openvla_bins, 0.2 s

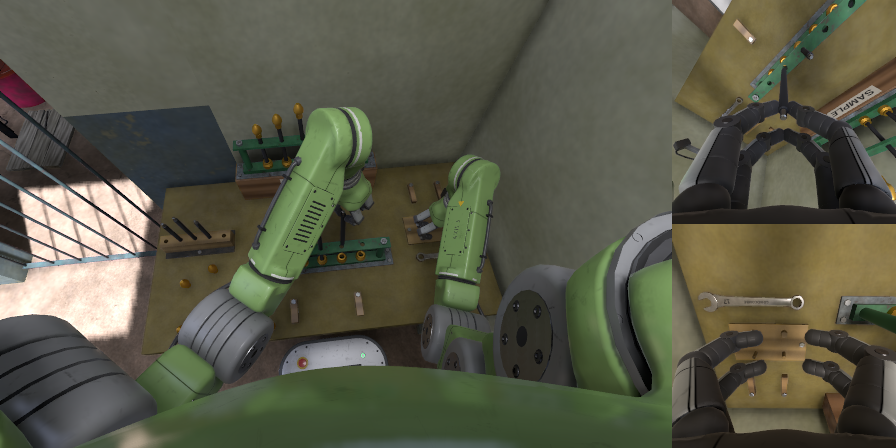R 274 18 840, 0 44 90, -99 13 -6, 41, tips 19 -28 131, 18 29 131, -18 28 131, -18 -28 131. L 27 -34 654, 10 32 94, -78 -56 27, 5, tips 18 9 147, 18 -11 147, -18 -5 145, -18 5 145. Base. Camera 883, 0 -43 -90

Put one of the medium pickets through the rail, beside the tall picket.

128 128 128 128 128 128 82 128 128 128 128 128 128 128 128 128 128 128 128 128 128 128 128 128 128 0 128 128 128 128 128 128 128 128 128 128 128 128 128 128 128
